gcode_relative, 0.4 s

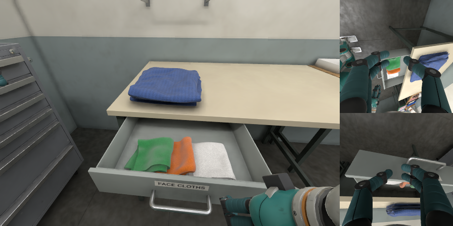R 332 -119 759, 44 14 -89, -30 95 0, 18, tips 0 -17 144, 12 18 146, -12 19 146. L 408 387 951, 34 -21 -91, 94 1 35, 30, tips 0 24 146, 12 -23 147, -12 -23 147. Base. Head 6 34. Camera 196 8 1061, 82 8 -56, 10 -100 0

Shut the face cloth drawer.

T1 G91 G1 X5.4 Y-5.2 Z-38.7 A1.2 B-3.1 C-0.1 S15.2
T1 M100 (thumb) 0.0 0.9 0.1
